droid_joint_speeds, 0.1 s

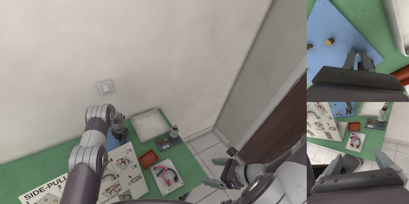R joints 53 8 31 136 64 43 14, 266 -233 256, 36 55 -75, 79 -61 -7, 94. L joints 3 83 -9 75 0 31 160, 548 211 22, -1 0 -100, -29 -96 0, 22. Torso joints 809. Base. Camera 25 0 888, 72 1 -70, 1 -100 0

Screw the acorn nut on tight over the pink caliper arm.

[0.00, 0.00, 0.00, 0.00, 0.00, 0.00, 0.00, 0.00, 0.01, 0.00, 0.00, -0.01, -0.01, 0.02, 0.08, 1.00, 0.000, 0.000, 0.000, 0.00]
